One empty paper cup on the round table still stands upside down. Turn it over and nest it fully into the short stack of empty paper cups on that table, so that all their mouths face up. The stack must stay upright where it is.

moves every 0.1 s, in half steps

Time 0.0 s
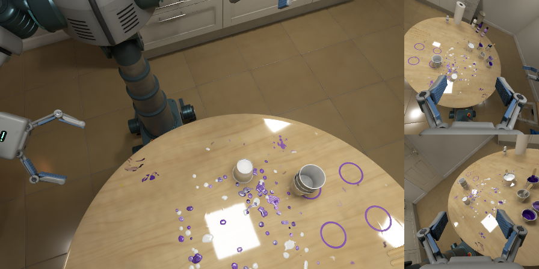C564 R435604293583554490469531410096e331626317 L523578353498559419412462474096e563598442

R496498502 L496496502
R504502505 L498502499500498503500
R516512509497498500500 L500512493500494507500
R535528514494496501500 L504524485499492512500
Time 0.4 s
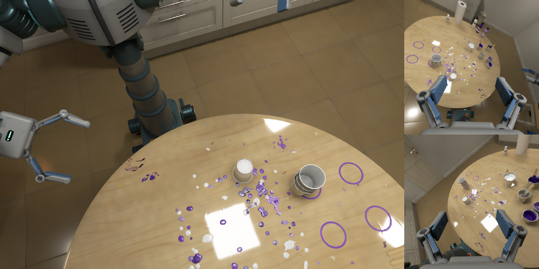C564 R437605294583554490470530410096e332627317 L523579352499559419413459472096e563599441

R554544518493496500500 L508534476499490514500
R566556522493496500500 L512542471501488516500
R571562526493496500500 L512548467500486517500
R571564529491496498500 L514552465500486517500
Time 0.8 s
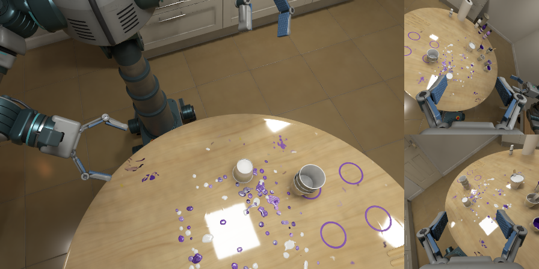C564 R452619299584554490473525407096e340633315 L527590345498559419423448464096e564609435

R570566527491494498500 L515556464501486518500
R566570525493494500500 L513558462501486518500
R565572524492496501500 L511558463500484517500
R562574524492496501500 L508558466500484517500
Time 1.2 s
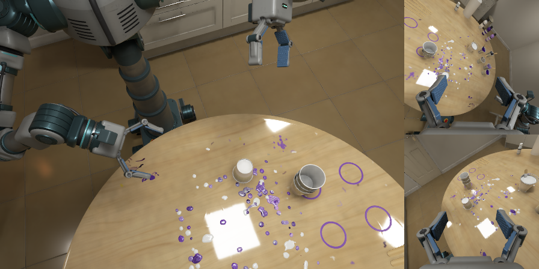C564 R466632303584554491477520405096e350642316 L530601337498560420433439456096e563621431

R559574525493496500500 L507558468500486517500
R558578523493496500500 L503562470500486517500
R557580521491496498500 L502564471500486517500
R554582521493496500500 L499564474500486517500
